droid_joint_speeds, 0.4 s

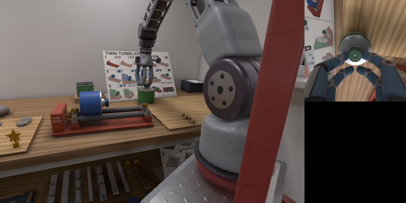R joints 29 34 91 5 56 168, 821 -276 110, 2 6 -100, -94 34 0, 24, tips 18 -20 147, 18 20 147, -18 10 144, -18 -11 144. Torso joints 382. Base. Camera 205 420 290, 60 -75 -28, -78 -63 3

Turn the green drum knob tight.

[0.00, 0.00, 0.00, 0.00, 0.01, -0.17, 0.81, 0.000, -0.018, 0.006, 0.000, 0.021, 0.003, 0.000, -0.006, -0.001, 0.000, 0.006, -0.001, 0.000, 0.000, 0.000, 0.000]
